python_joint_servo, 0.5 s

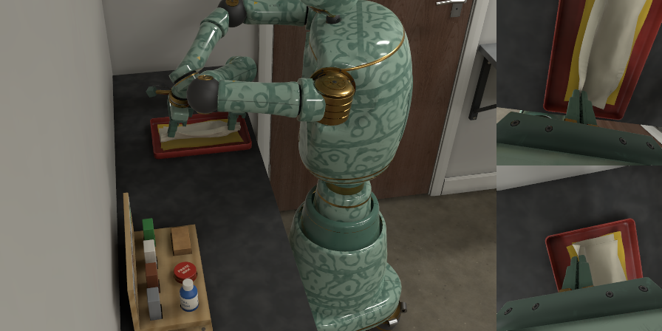R joints 104 -3 -110 74 -121 84 -142, 542 57 898, 27 -3 -96, 29 -95 12, 2. L joints 104 13 -107 120 102 -87 153, 367 -2 897, 15 -6 -99, 30 -95 10, 2. Torso joints 290. Base. Camera 126 1614 2047, 9 -78 -63, -99 -12 0
right.servo_j([1.809, -0.059, -1.917, 1.297, -2.110, 1.463, -2.471])
right.gripper.move(0.002)
left.servo_j([1.819, 0.218, -1.873, 2.091, 1.772, -1.516, 2.670])
left.gripper.move(0.002)
torso.move(0.290)
base.move(0.000, 0.000, 0.000)

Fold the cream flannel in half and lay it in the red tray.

right.servo_j([1.853, -0.008, -1.900, 1.344, -2.086, 1.477, -2.494])
right.gripper.move(0.003)
left.servo_j([1.872, 0.177, -1.840, 2.051, 1.864, -1.534, 2.658])
left.gripper.move(0.003)
